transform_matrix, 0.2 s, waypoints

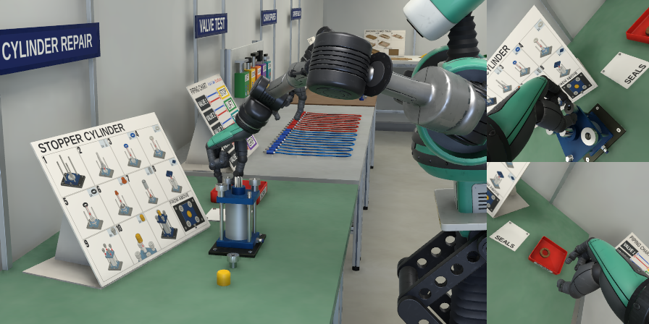R 444 -291 231, 0 0 -100, 100 -1 0, 22, tips 15 22 124, 15 73 126, 7 44 74, -10 40 66, -21 39 59. L 522 70 143, 0 1 -100, -97 26 0, 9, tips 15 -30 124, 15 -64 125, 6 -44 67, -10 -40 60, -21 -40 54. Base. Camera 178 1563 525, 20 -96 -22, -98 -20 0
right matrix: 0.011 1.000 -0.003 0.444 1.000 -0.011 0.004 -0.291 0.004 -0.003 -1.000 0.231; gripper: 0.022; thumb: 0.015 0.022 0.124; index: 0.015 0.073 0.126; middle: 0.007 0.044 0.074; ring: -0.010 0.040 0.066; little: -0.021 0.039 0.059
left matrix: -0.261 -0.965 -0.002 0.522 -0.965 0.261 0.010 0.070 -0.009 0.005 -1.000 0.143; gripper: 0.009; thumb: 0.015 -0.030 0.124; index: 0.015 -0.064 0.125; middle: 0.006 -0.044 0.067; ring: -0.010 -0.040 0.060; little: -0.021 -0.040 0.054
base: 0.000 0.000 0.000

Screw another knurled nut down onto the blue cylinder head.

right matrix: 0.013 1.000 -0.001 0.444 1.000 -0.013 0.007 -0.291 0.007 -0.001 -1.000 0.231; thumb: 0.015 0.020 0.124; index: 0.015 0.072 0.126; middle: 0.006 0.044 0.074; ring: -0.010 0.041 0.065; little: -0.021 0.040 0.058
left matrix: -0.803 -0.596 0.001 0.522 -0.596 0.803 0.003 0.069 -0.003 0.002 -1.000 0.144; gripper: 0.000; thumb: 0.016 -0.048 0.119; index: 0.018 -0.046 0.119; middle: 0.006 -0.044 0.065; ring: -0.010 -0.041 0.057; little: -0.021 -0.040 0.053
